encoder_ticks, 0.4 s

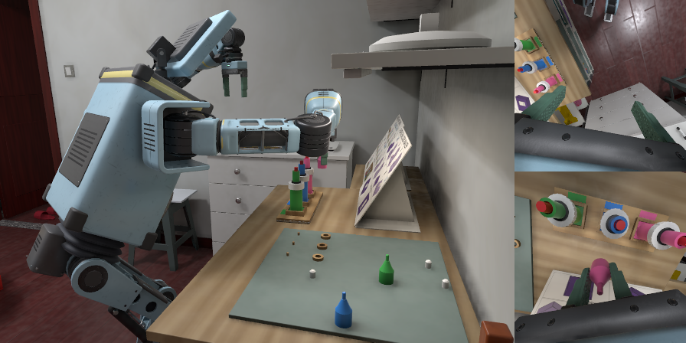R joints 117 38 -73 83 85 -105 72, 588 -247 179, 0 0 -100, 47 88 0, 30. L joints 146 24 -76 84 113 -115 68, 484 120 403, 0 0 -100, 0 100 0, 110. Torso joints 354. Base. Camera -384 -1179 476, 58 78 -24, 80 -60 -3
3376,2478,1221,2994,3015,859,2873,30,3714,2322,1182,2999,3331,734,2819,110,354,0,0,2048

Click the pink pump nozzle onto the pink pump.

3429,2298,1187,2812,3013,869,2878,0,3712,2323,1182,3001,3331,736,2820,110,355,0,0,2048
